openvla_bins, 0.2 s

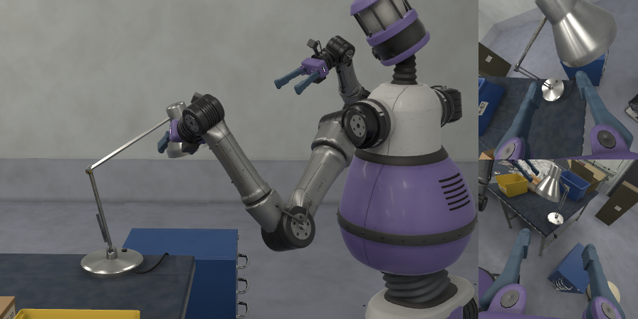R 148 -219 1837, -77 56 -29, -50 -25 83, 90. L -151 -31 1507, -36 31 88, 93 4 36, 60. Camera 1468, 0 -97 -26

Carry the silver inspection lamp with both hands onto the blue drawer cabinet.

112 131 115 126 127 126 230 112 161 130 125 116 118 153
